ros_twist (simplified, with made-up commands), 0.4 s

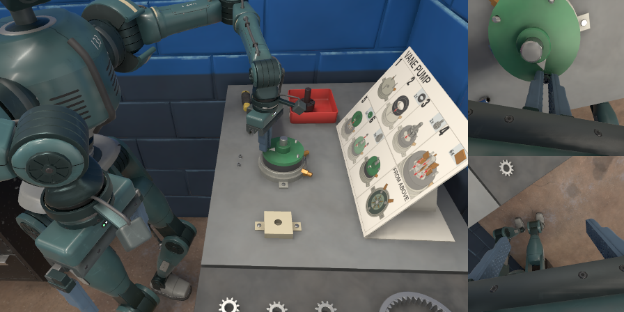R 385 -287 245, 0 0 -100, 0 -100 0, 110. L 438 211 78, 0 -1 -100, -20 -98 1, 9. Base. Camera 639 -440 636, -31 69 -66, 93 37 -6

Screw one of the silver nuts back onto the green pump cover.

right_twist: {linear: {x: 0.000, y: 0.000, z: 0.000}, angular: {x: 0.00, y: 0.00, z: 0.00}}
right_gripper: {position: 0.110}
left_twist: {linear: {x: 0.000, y: 0.000, z: -0.001}, angular: {x: 0.01, y: 0.00, z: -1.14}}
left_gripper: {position: 0.000}
cmd_vel: {linear: {x: 0.000, y: 0.000}, angular: {z: 0.000}}
